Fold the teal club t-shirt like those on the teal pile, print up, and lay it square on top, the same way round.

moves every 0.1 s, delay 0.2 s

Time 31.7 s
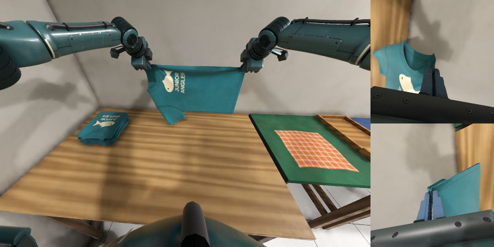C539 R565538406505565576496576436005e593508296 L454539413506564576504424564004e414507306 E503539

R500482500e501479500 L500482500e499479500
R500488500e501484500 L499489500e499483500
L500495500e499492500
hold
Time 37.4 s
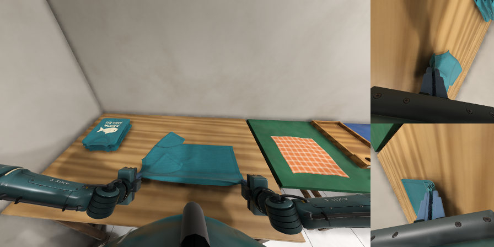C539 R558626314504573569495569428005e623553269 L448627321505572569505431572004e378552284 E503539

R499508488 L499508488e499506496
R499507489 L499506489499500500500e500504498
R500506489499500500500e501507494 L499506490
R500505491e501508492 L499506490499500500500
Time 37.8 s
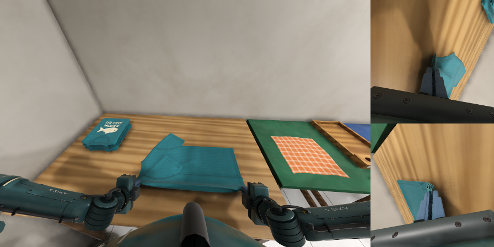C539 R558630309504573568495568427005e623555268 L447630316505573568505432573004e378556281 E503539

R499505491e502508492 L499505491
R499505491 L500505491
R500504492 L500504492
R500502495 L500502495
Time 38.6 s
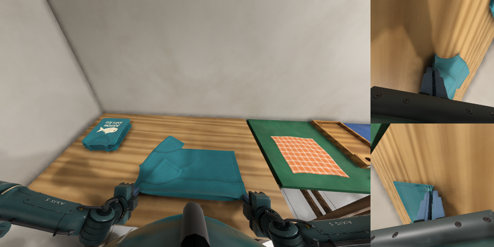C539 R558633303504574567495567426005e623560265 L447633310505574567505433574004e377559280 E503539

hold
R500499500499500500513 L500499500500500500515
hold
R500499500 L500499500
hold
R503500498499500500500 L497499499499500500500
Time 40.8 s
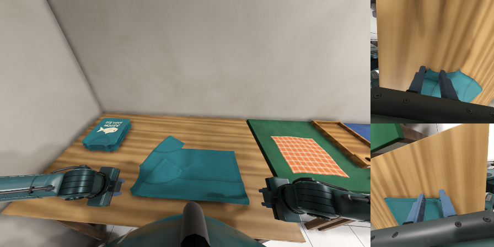C539 R572623301502594534494534406031e631543249 L433624310502594534507466594031e368543266 E503539

R500486522494500500500 L504486522494500500500e507491519
R500488522495500500500e495492520 L504488522495500500500e508490519
R500489521496500500500e494492519 L503489521496500500500
R499490520496500500500 L503490519496500500500
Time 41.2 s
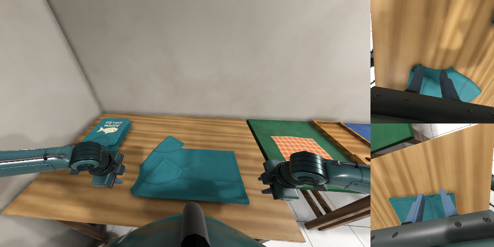C539 R572617309502597523494523403034e630540255 L434618318502597523507476597034e370540272 E503539

R498491518497500500500 L503490517497500500500
R498495511 L502494511
L500498504
R500500500
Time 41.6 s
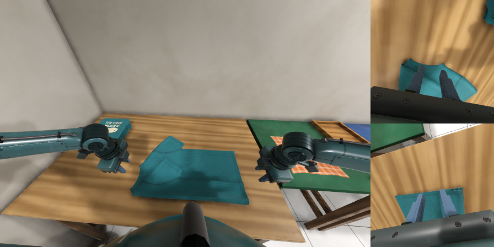C539 R571613318501598518494518402034e627538263 L436613326502598518507482598034e374537279 E503539

hold
B501500500
B509500500
B522500500
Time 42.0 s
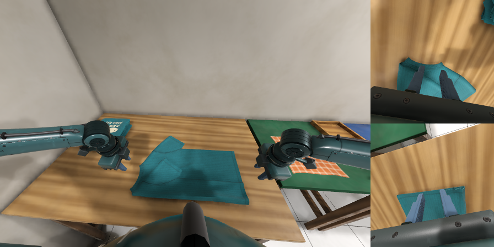C539 R571612319502598518493518402034e627538264 L436613327502598518507482598034e374537279 E503539

B531500500
B528500500
B515500500
hold
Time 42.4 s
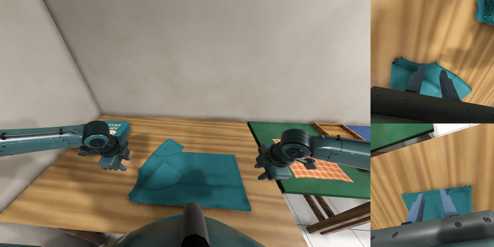C539 R571612319502598518493518402034e627538264 L436613327502598518507482598034e374537279 E503539

L500499498500500500500
hold
hold
L500500500
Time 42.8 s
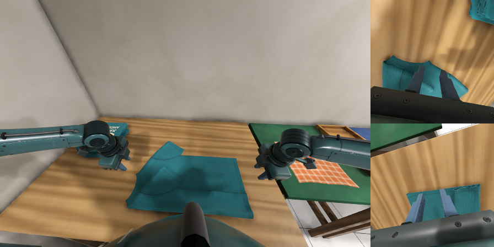C539 R571612319502598518493518402034e627538264 L436613327502598518507482598034e374537280 E503539

hold
hold
hold
R499502504499500500500 L505502507499500500500
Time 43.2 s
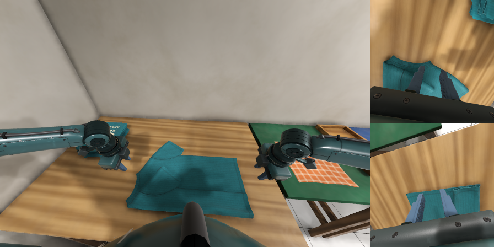C539 R571612319502598518493518402034e627538264 L436613327502598517507483598034e374537280 E503539

R497504508 L511504514
R496506512498500500500 L516505519498500500500
R495506514497500500500 L518506522497500500500
R494507516497500501500 L521506526497500500500
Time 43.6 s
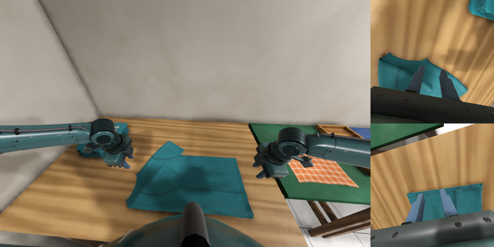C539 R571613321502599517493517402034e626538266 L439614331502599516507484598034e376537283 E503539

R494508519497500501500 L525507531497500500503
R493509521496500500500 L528509535497500500500
R492510523496500500500 L529510536496500501500
R492511524496500500500 L530510538496500501500e543507531
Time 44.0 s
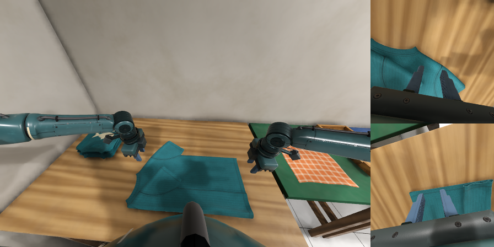C539 R568616328501599512493512401034e622539273 L448617343501599511507489599037e386538295 E503539

R492510524496500501500 L531509538497500500500e545507528
R493509521497500501500 L528509535497500500500e544509523
R493509520497500500500 L526508533497500500500e542512518
R494508517497500500500 L521506528498500500500e538510514
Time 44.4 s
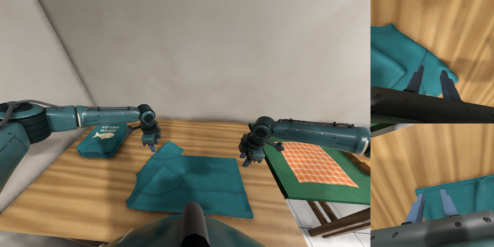C539 R565621338500600505493505400034e615541283 L461621358500600505507495600037e404541308 E503539

R495506515498500500500 L518506524498500500500
R496505512498500500500 L515505520498500500500
R497505510 L513505516
R498502506 L507502510500500500500
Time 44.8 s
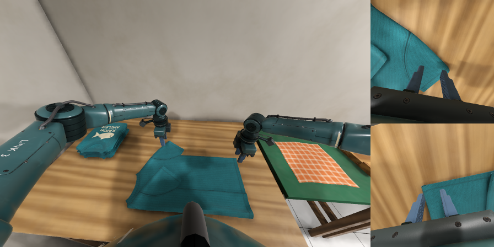C539 R562624345500600501493501400034e609543290 L470624370500600501507499600037e421546315 E503539

L502501503
R500500500500500500500
hold
hold
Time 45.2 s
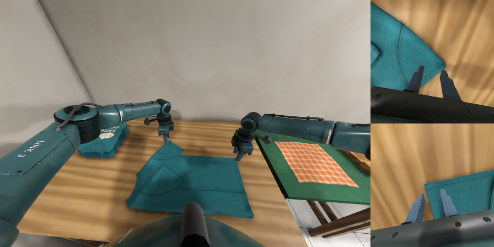C539 R561625347500600500493500400034e606544292 L472625373500600500507500600037e429548316 E503539

R500504500 L500504501
R500509500 L500509502
R500514500 L501515502
R500517500 L502517503
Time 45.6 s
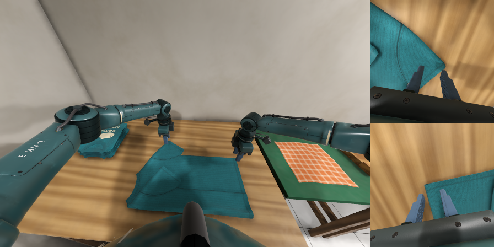C539 R562626347500600500493500400034e606545293 L472626374500600500507500600037e429549316 E503539

R500518500e496507502 L502519503
R500518499e495505504 L501519503
R500514500 L501516502
R500511500 L501512502
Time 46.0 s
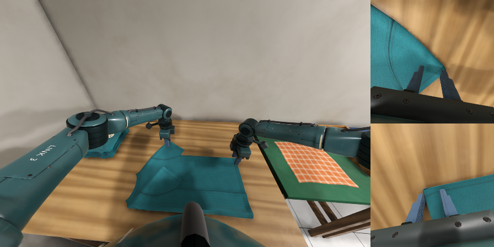C539 R562634347500600500493500400034e605548293 L473634375500600500507500600037e433553316 E503539

R500506500 L501506501
hold
hold
R500502499500500500493 L500503499500500500492
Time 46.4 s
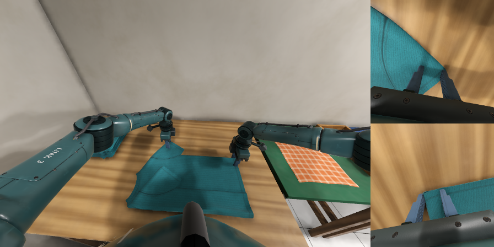C539 R562636347500600500493500400034e604549294 L473637376500600500507500600037e436556316 E503539

R500502498500500500490 L500503498500500500490
R500503497 L499503496
R500502497500500500494 L499503497499500500490
R500502497 L499503497
R500503497500500500496 L499503497500500500497
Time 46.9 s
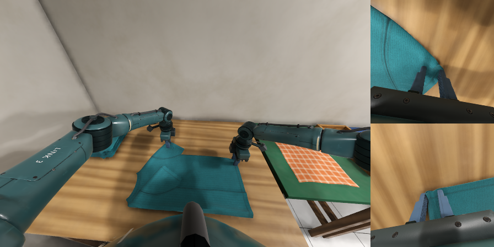C539 R561636347500600500493500400024e604549294 L473637375500600501507499600027e435556316 E503539

L499503496
R500502497500500500496 L499503496500500501494
R501502496 L499503496
R501503496500500500495 L499503496499500500495
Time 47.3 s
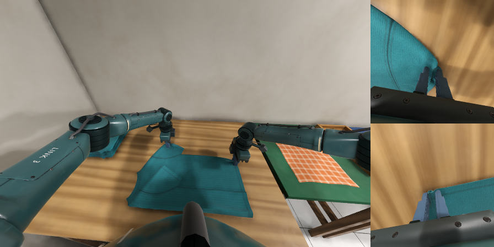C539 R561636346500600500493500400014e605549294 L473637374501600501507499600016e433556316 E503539

R501503496499500500495 L499503496499500500495
R501502497 L499503496
hold
hold
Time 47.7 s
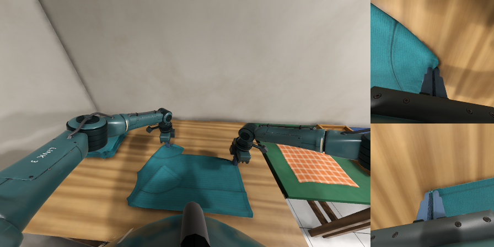C539 R561636345500600500493500400006e605549293 L473637373500600501507499600002e432555316 E503539

hold
R500499498 L500493498e496492500
R500496498 L500484497e494486502
R500493498 L499478497
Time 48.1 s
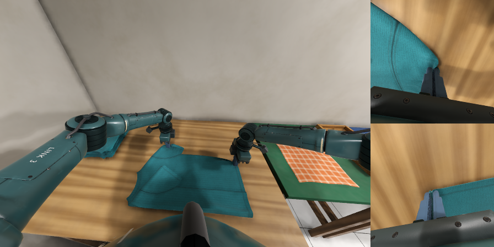C539 R561636344500600500494500400006e606549293 L473637372500600501507499600002e431555315 E503539

R500492498 L499478495
R500493498 L499477493
R500493498 L500475491
R500492496501500500500 L499474488501500500500
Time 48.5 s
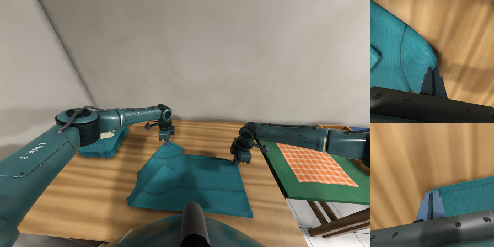C539 R561634343500600500493500400006e606547292 L473629370500600500507500600002e427550316 E503539

R500492495502500500500 L499474483502500500500
R500493494504500500500 L498474478504500500500e475478494
R500493493506500499500 L498474473506500499500
R500493491508501499500 L497477468507500499500
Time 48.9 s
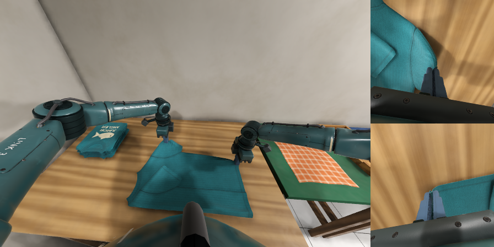C539 R561631342500600501493501400006e608546291 L472619365500600502507498600002e420543315 E503539

R498493489508500500500 L498480464507500499500
R498495488508500500500 L498484460508500500500
R499496487509500500500 L497489457508500500500
R500498487509500499500 L497496455508500500500e479493488
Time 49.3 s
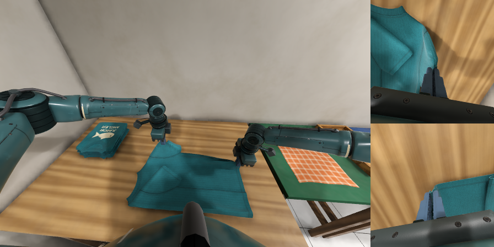C539 R561628338501599512493512401006e613544286 L472609352501599512507488599002e408535310 E503539

R500499487508500499500 L497502456508500499500e485496490
R499502488508500499500 L497509458508500500500
R499504489508500499500 L497514462508500500500
R499505490508500500500 L498519466508500500500
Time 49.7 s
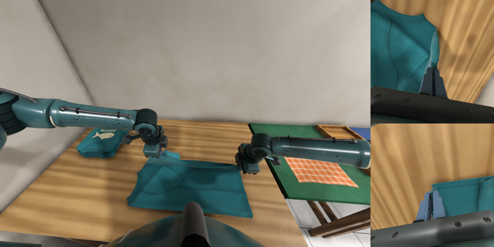C539 R561627333502597524494524403006e617544281 L470606334502597525507475597002e399532305 E503539

R500505492508500500490 L498523470507500499500
R499506493507500500500 L499524476506500499500
R499506495506500499500 L499524481506500500500
R500507495506500499500e501505497 L499525485506500500500
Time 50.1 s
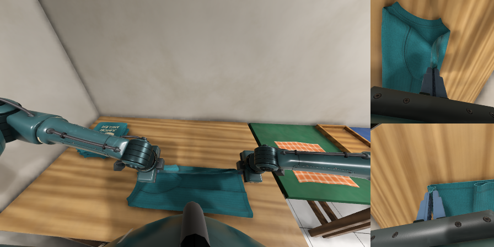C539 R560628329502593536494536407005e620546277 L469613319502593536507464593002e397537304 E503539

R500507497506500500500e502503497 L499524489505500500500
R500506497505500500500 L499522492505500500500
R500505498504500499500 L499520495505500500500
R500505499504500499500 L500519496504500500500
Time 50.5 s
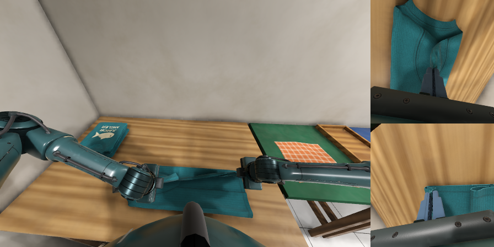C539 R560631327503590544494544410005e620549275 L469624312503590544506456590002e399547305 E503539

R500505500504500500500 L500518498503500500500
L500511499502500500500
R500501500
hold
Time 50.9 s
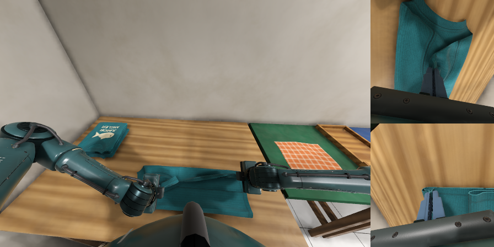C539 R560633326504587549494549413005e620551275 L469632311503587549506451587002e401554305 E503539

hold
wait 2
R500499500497500500511 L500499500498500500514
R500498500495500500500 L500498500495500500500
hold
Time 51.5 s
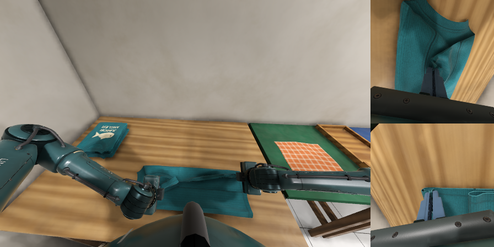C539 R560634326503587550494550413005e620551274 L469633311503587550506450587002e401555305 E503539

R500500500498500500500 L500500499498500500500
R500500498497500500500 L500500497497500500500e500496501
R500500496495500501500 L500500496494500500500e500492502
R500500495493500501500 L499500494492500501500
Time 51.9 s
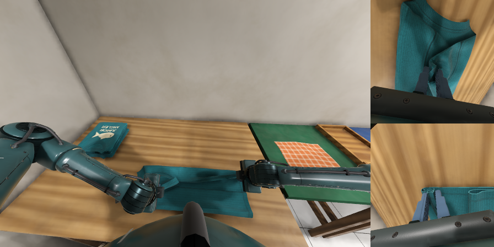C539 R560633326503589545494545411016e620550275 L469632310503589545506455589016e401553305 E503539

R500499494491500501500 L499500493491500501500
R499499493490500500500 L500499492490500500500
R499500491489500500500 L500499490489500500500
R499500489488500501500 L499500488488500501500
